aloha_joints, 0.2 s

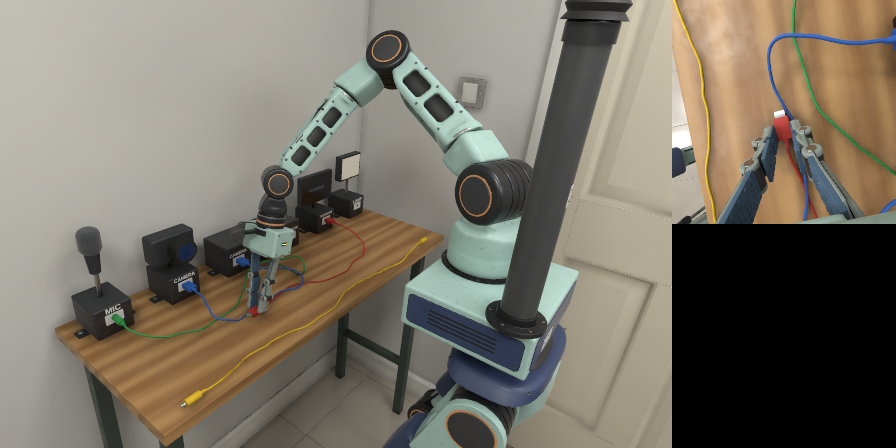R joints 21 55 46 113 -47 30 -42, 452 189 29, -2 25 -97, 100 7 0, 20. Torso joints 388. Base. Camera -203 752 622, 56 -72 -42, -77 -63 4
[0.367, 0.952, 0.800, 1.972, -0.822, 0.522, -0.728, 0.14, 0.388, 0.000, 0.000, 0.000]

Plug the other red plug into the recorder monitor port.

[0.400, 0.887, 0.843, 1.988, -0.762, 0.552, -0.701, 0.00, 0.388, 0.000, 0.000, 0.000]
